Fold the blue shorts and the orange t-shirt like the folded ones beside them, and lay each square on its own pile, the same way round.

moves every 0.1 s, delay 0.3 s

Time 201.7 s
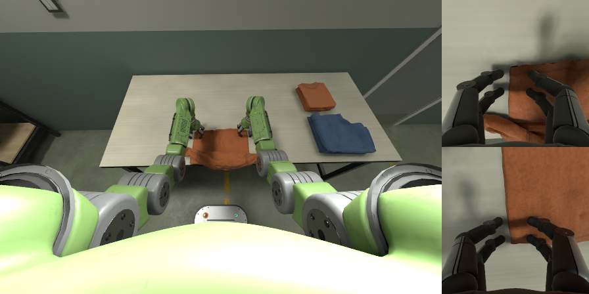C563 R538696374497600501400497502040t519472646i518528647m482528647r482473646e544626297 L459696371504600500600496498040t518528647i518472647m482472647r482528647e452629294 E500563

Ri500501500 Lm500501500
Rr500499501 Lr500500499
hold
Rt499501501
Rr500498501
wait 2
R499504499t500502500i500499500m500498500r500501500 Lt500499500i500501500
R497504499t500509497i500488497m500488497r500512497 L503502499t500490497i500514496m500513496r500487497
R496503499t500520493i500474491m500473490r500527490 L504502499t500479492i500529489m500529489r500472490
R496502498t500530487i500461481m500460480r500540480 L504502499t500469486i500542479m500542479r500459480
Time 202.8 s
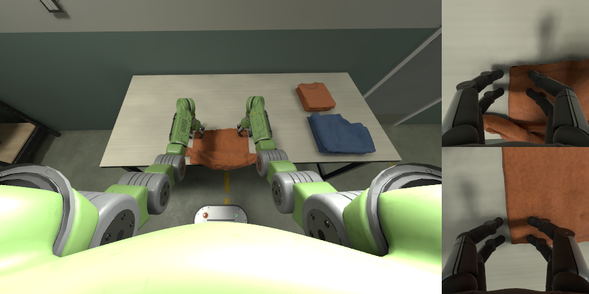C563 R538696375497600500400497502040t518472647i518528646m482528647r482473647e544626298 L459696371504600500600496498040t518528647i518472647m482472646r482528646e452629295 E500563

R497501498t500529486i500462478m500462478r500538477 L503500499t500472486i500536479m500537479r500463479
R497500499t500518493i500477489m500474487r500526487 L503499498t500482493i500523489m500524489r500476488
R496500499t500515494i500480491m500477490r500522490 L503500498t500484494i500521490m500522490r500477490
R496501498t500513495i500482492m500479491r500520491 L504501498t500485494i500521490m500521491r500479490
R496503498t500517492i500477488m500475487r500525487 L504501499t500480490i500526485m500526485r500473485
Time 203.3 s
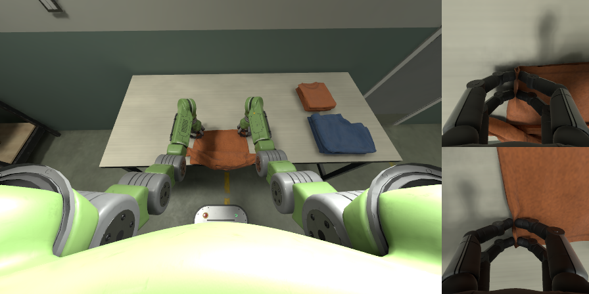C563 R536697373497600500400497501000t518491641i518507639m482508640r482492640e543626296 L461697370504600500600496498000t518509641i518494640m482493639r482508640e452629293 E500563

R496504499t500516493i500480490m500477488r500523488 L504502499t500482491i500524487m500524487r500475487
R496505499t500522488i500471482m500469480r500532480 L504502499t500477487i500530481m500530481r500469481
R496504498t500523486i500470480m500467478r500533478 L503502499500500500500t500476486i500532479m500532479r500468479
R496504498t500525485i500468479m500466477r500535477 L503502499t500475485i500533478m500533478r500467478
R496504498 L504502499
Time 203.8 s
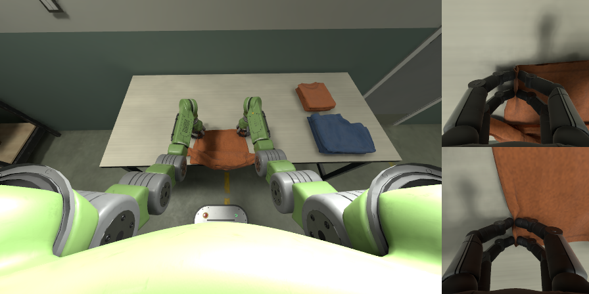C563 R534697375497600501400497502000t518491643i518507642m482508643r482492643e543626298 L463697371504600500600496498000t518509643i518493642m482493642r482508642e453629294 E500563

R495503497 L504502499
R495503497i500468478 L504502498
Rm500465476r500535476
hold
R499504497
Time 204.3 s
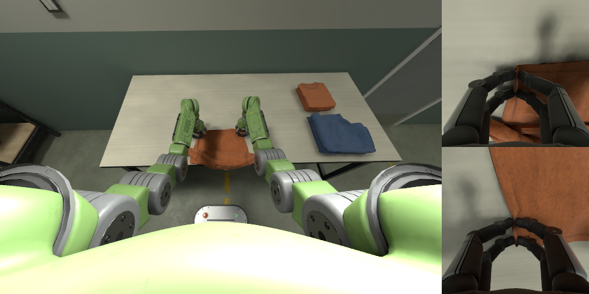C563 R532697375497600500400497501000t518491643i518507642m482508643r482492643e542626298 L464697371504600501600496498000t518509643i518493642m482493642r482508642e454629294 E500563

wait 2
R500500497 L500499499500500501500
R501497497500500499500 L499496500
R501494498500500498500 L499493501499500502500
R501491499 L499491501
R501490499500500498500 L499490500500500502500
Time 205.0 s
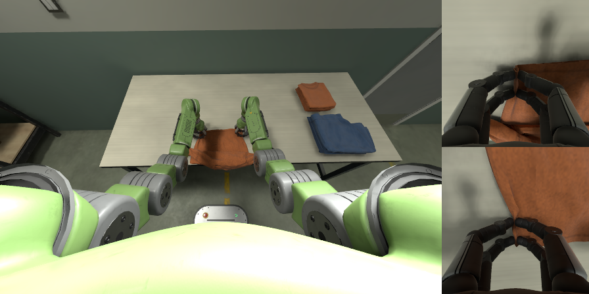C563 R532696374497600500400497502000t518491643i518507642m482508643r482492643e542626297 L465696371503600500600497498000t518509643i518493642m482493642r482508642e454629294 E500563

R502491498 L499491500500500502500
L499494500
R500498499
hold
hold
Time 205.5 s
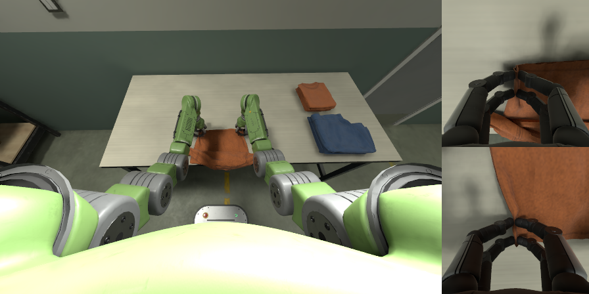C563 R533693374500600500400500501000t518491643i518507642m482508643r482492643e541626297 L464692372500600500600500498000t518509643i518494642m482493642r482508642e455628295 E500563

hold
hold
B502500500
B508500500
B516500500
B524500500
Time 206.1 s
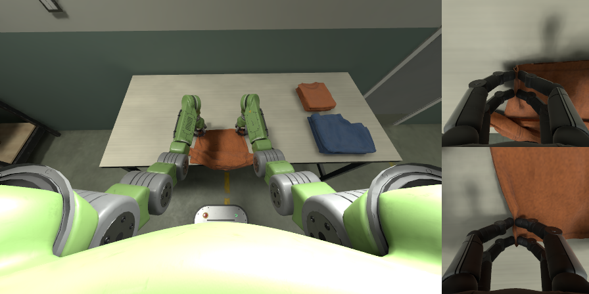C563 R532693374500600500400500501000t518491643i518507642m482508643r482492643e541626297 L464692372500600500600500498000t518509643i518494642m482493642r482508642e455628295 E500563

B531499500
B538499500
B543499500
B546499500
B549499500
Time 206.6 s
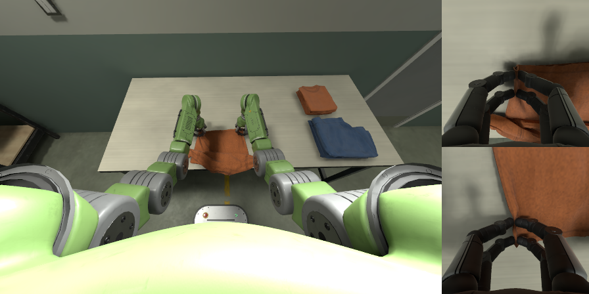C563 R533693374500600500400500501000t518491643i518507642m482508643r482492643e542625300 L464692373500600500600500498000t518509643i518494642m482493642r482508642e455628299 E500563

B551500500
B552500500
B551499500
B550499500
B547499500
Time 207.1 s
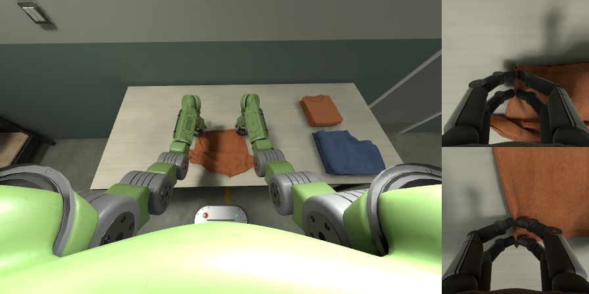C563 R532693374500600500400500501000t518491643i518507642m482508643r482492643e541626300 L464692372500600500600500498000t518509643i518494642m482493642r482508642e454628298 E500563

B544499500
B539499501
B533500500
B526500500
B519500500
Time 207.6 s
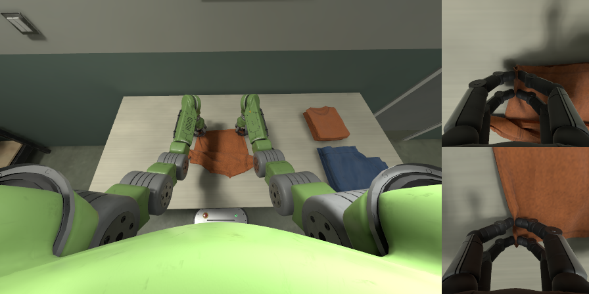C563 R532693373500600500400500501000t518491643i518507642m482508643r482492643e541626298 L464692371500600499600500498000t518509643i518494642m482493642r482508642e454628296 E500563

B511500500
hold
hold
B500500500
hold
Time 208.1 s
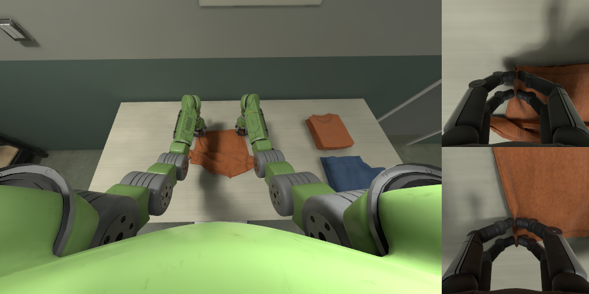C563 R532693373500600500400500501000t518491643i518507642m482508643r482492643e542626295 L464692371500600499600500498000t518509643i518494642m482493642r482508642e455628293 E500563

hold
hold
hold
hold
hold
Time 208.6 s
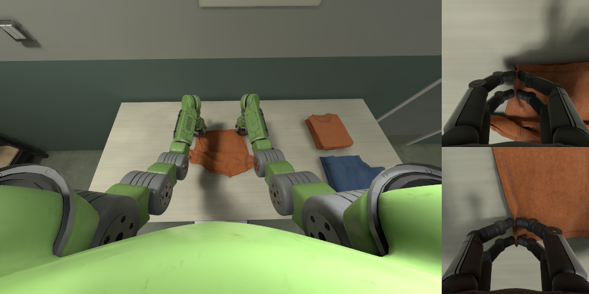C563 R532693374500600500400500501000t518491643i518507642m482508643r482492643e541626297 L464692372500600499600500498000t518509643i518494642m482493642r482508642e455628295 E500563

hold
hold
hold
Lm500533478
R501499499t500524486i500469480m500466478r500533478 L499499499t500475486i500532479m500532479r500467479
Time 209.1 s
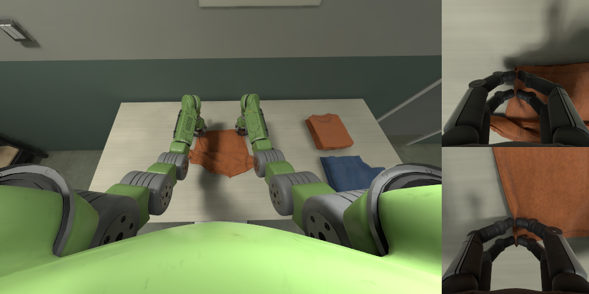C563 R532693374500600500400500501000t518491643i518507642m482508643r482492643e541626297 L464692372500600500600500498000t518509643i518494642m482493642r482508642e455628295 E500563

R502499498t500522487i500471482m500469480r500531480 L498499499t500477487i500530481m500530481r500469481
Rt500521489i500473484m500470482r500530482 Lt500478488i500529482m500529482r500470482
R502500499t500515493i500480490m500478489r500522489 L499500499t500484492i500522489m500522489r500478489
Rt500501500i500497500m500495499r500504499 L498500499t500498499i500504499m500504499r500495499
R501500499t500492502i500510504m500508503r500491503 L498500499t500508502i500490504m500491504r500508503
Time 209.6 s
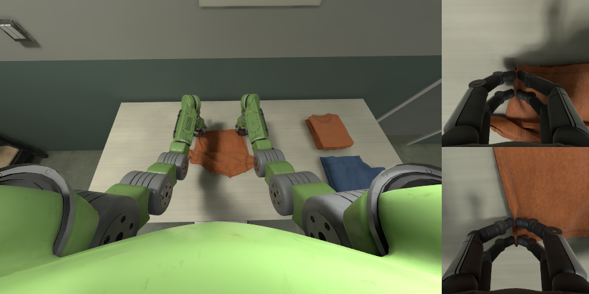C563 R533693373500600500400500501000t518491644i518507642m482508643r482492643e542626296 L463692372500600500600500498000t518509644i518493642m482493642r482508643e454628295 E500563

R501499499t500492502i500511504m500509503r500490503 Lt500508502i500488504m500489504r500510503
R502499498t500488502i500516504m500514503r500485503 L499500499t500512502i500483504m500485503r500515503
Rt500496501i500506501m500506501r500494501 L498500498t500504501i500493501m500494501r500507501
R502500499t500494500i500506500m500507500r500494500 Lt500505500i500494500m500494500r500506500
Rt500498500i500502500m500502500r500498500 L499499499
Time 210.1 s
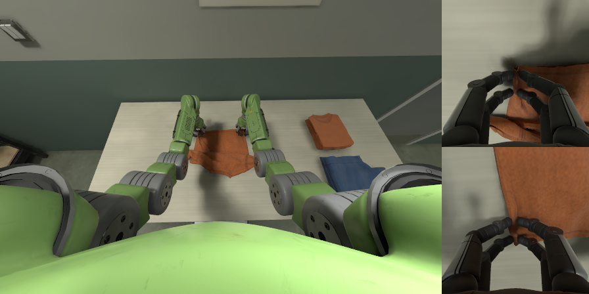C563 R534693374500600500400500501014t518484646i518515646m482515646r482485646e542626296 L463693372500600500600500498015t518516646i518485646m482485646r482515646e454628295 E500563

R501499499t500494500i500506500m500505500r500495500 L498500499t500505500i500495500m500495500r500505500
R501499498t500498500i500503500m500503500r500497500 L498500499t500503500i500497500m500497500r500503500
R502500499t500495500i500506500m500506500r500494500 Lt500505500i500495500m500495500r500505500
R502500499 L499499499501500500500
hold
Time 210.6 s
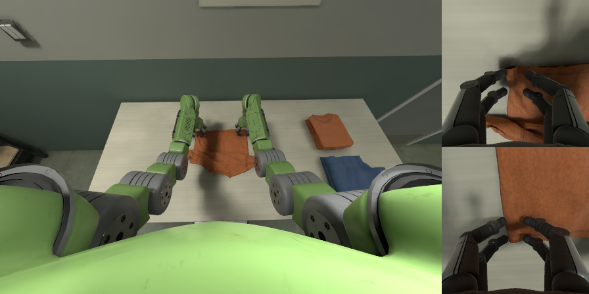C563 R534693374500600500400500501029t518477646i518522647m482522647r482478647e542626296 L462693372500600500600500498030t518523646i518477646m482477647r482523646e454628295 E500563

hold
hold
R508486498500501499500 L492487498
R515474496 L484475496
R515472495501497500500 L484473494500498500500
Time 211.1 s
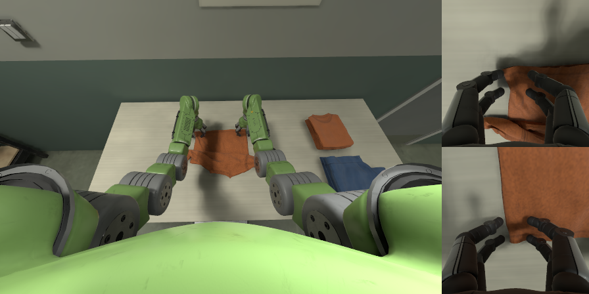C563 R535693374500600500400500501040t518472647i518528647m482528647r482472647e542626296 L462693372500600500600500498040t518528646i518472647m482472647r482528646e454628294 E500563

R511477492500493500500 L488478491499495500500
R507480490500489499500 L492481490499491501500
R505482488500486499500 L493483487499489501500
R505484484499484500500 L494484484500488500500
R504485480499484500500 L494485482500488500500
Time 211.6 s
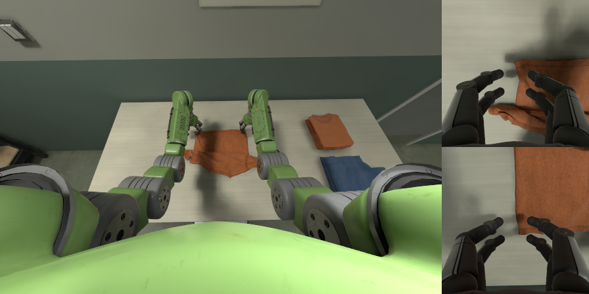C563 R540683372500600501400500497040t518472647i518528647m482528647r482472647e545627294 L456683370500600500600500502040t518528646i518472647m482472647r482528646e451629293 E500563

R503486476500485500500 L494485479499488500500
R503486474500485500500 L495486477499488500500
R503487473499485500500 L496487476500488500500
R503489473499484499500 L496488476500488500500
R502491472499484499500 L496490476499488500500
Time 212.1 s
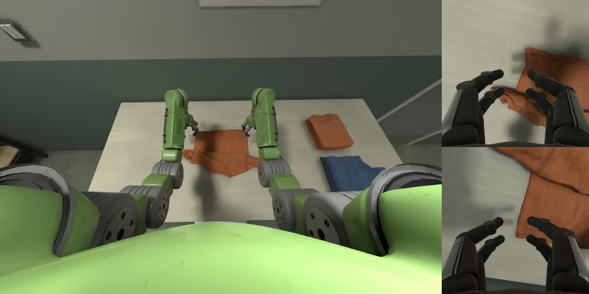C563 R543674361500600501405500468040t518472647i518528647m482528647r482472647e546630284 L452674360500600500597500525040t518528646i518472647m482472647r482528646e450632284 E500563

R501491472499485500500 L497491476499488500500
R501492473499485500500 L497492476499488500500
R501494474499484500500 L497493477499488500500
R501496475499484500500 L498496478499488500500
R500497476500485500500 L499497480499489500500
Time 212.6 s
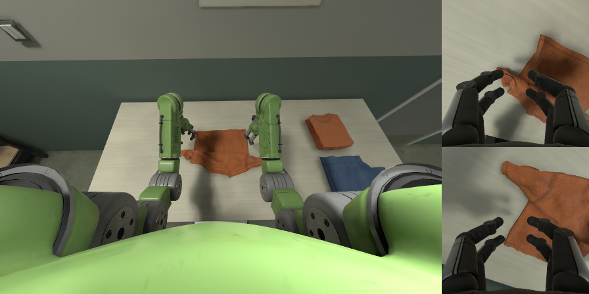C563 R544669347500600501418501443040t518472647i518528647m482528647r482472647e546630272 L450669348500600501589499546040t518528646i518472647m482472647r482528646e449634275 E500563

R500498479500485500500 L499498482500490501500
R500500481499485500500e500500491 L500499484500491501500e500495484
R499500482499485500500e500503495 L501500485500492500500e500495485
R498500483500485500500 L501500485499493500500
R498501482500484500500 L501500485500493500500
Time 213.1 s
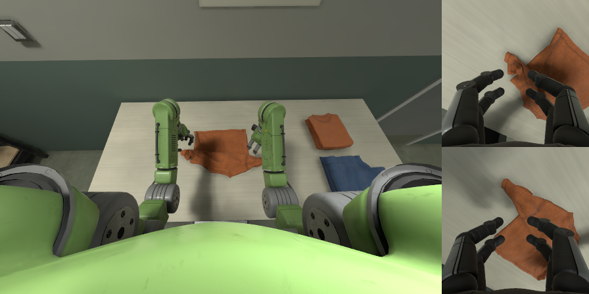C563 R544667336500600501438501421040t518472647i518528647m482528647r482472647e547630262 L449667338499600500577500563040t518528646i518472647m482472647r482528646e449632265 E500563

R498500482500484500500 L502500485500493500500
R497500483500485499500 L502500486500493500500
R497500484500485499500e500500492 L502500486500493500500e500497487
R496501484500484500500 L503501486500494500500
R496501484500484501500 L504501487500494500500
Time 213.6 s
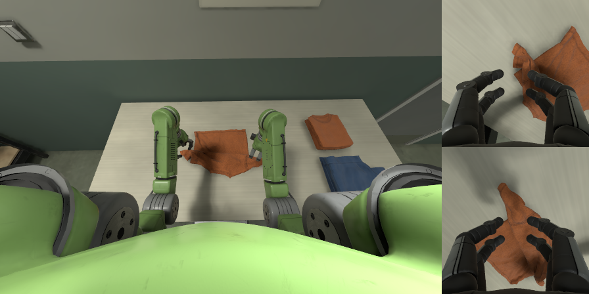C563 R543668327500600500463501407040t518472647i518528647m482528647r482472647e547632253 L450668330500600500568500573040t518528646i518472647m482472647r482528646e449632258 E500563

R495501484499485500500 L504501487500493500500
R495501485500485500500 L505501487499493500500
R495502485500485500500 L505501488500493500500
R494502485500485500500 L505502488500493500500
R493502486500485500500 L506502489500493500500
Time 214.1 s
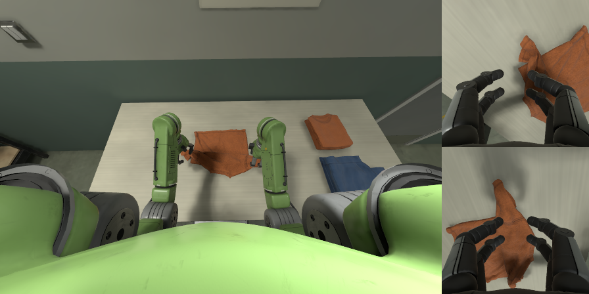C563 R541668319501600500491500400040t518472647i518528647m482528647r482472647e547633246 L452668324499600500558500581040t518528646i518472647m482472647r482528646e449633251 E500563

R493502487500485500500 L506502489500493500500
R493503488500484500500 L507503489500493499500
R493503489500485500500 L507503491500494499500
R496502492500491500500 L504502494500496500500
hold
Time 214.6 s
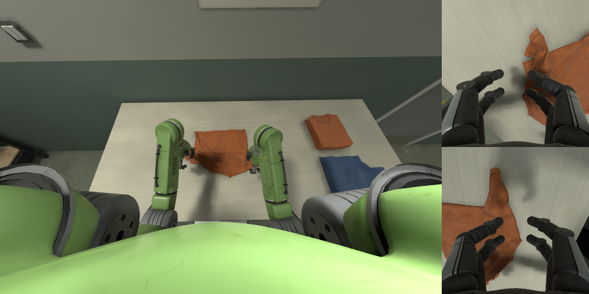C563 R537670312501600501519501402040t518472647i518528647m482528647r482472647e548632239 L455670318499600500547500588040t518528646i518472647m482472647r482528646e449634246 E500563

L500500499
hold
hold
hold
hold
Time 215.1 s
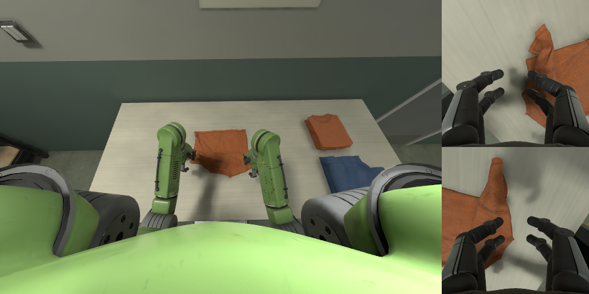C563 R536671310501600501530501405040t518472647i518528647m482528647r482472647e549632237 L456670316500600500543500590040t518528646i518472647m482472647r482528646e448635245 E500563

R500499500
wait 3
R496503499i500499500m500499500r500501500 L510503498t500499500
R492506500t500501500 L520506497t500500501
R491508500499499500500 L524507497t500496499i500507499m500507499r500494499e499501499
R492508500i500499500m500499500r500501500 L522508497t500499500i500502500m500502500r500498500e499499499
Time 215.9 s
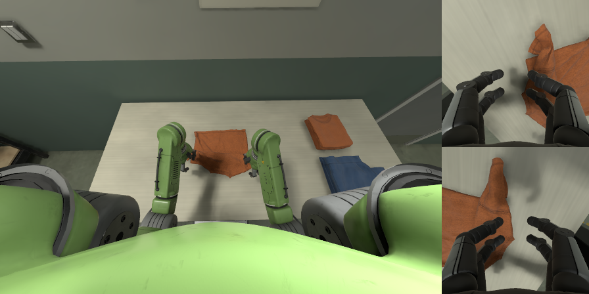C563 R536671310501600501530501404040t518472647i518528647m482528647r482472647e549632238 L456671316500600500543500590040t518528646i518472647m482472647r482528646e448635245 E500563

R493510500 L520510497t500495499i500507499m500507499r500494499e499499499
R493511500i500499500m500499500r500501500 L519511497t500501500i500499500m500499500r500501500e499500500
R493511499500499501500t500501500r500501500 L517511497500500499500t500500501
R494512500t500501500 L516512497i500498501m500498501r500501501
R495513500t500504499i500494498m500494498r500506498 L514513498
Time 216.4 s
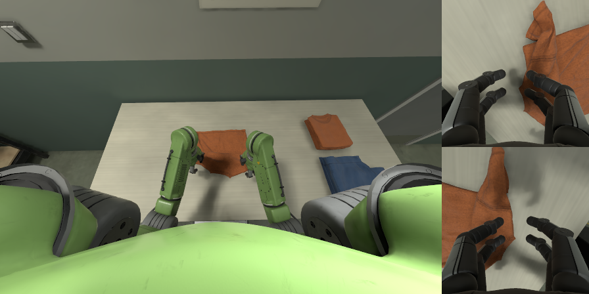C563 R532675310501600500531499405038t518473646i518527647m482527647r482473647e549634239 L467675315499600500543500590034t518525646i518476646m482476646r482524646e448636244 E500563

R496514499t500501500i500499500m500499500r500501500 L513514499t500499500i500501501m500501501
R497514499t500503499i500495499m500495499r500505499 L511514498i500501500m500501500r500499500
R497514500501499500500t500499501i500501501m500502501r500498501 L509514498
R497515499 L508515499
R497517499r500498501 L507517499
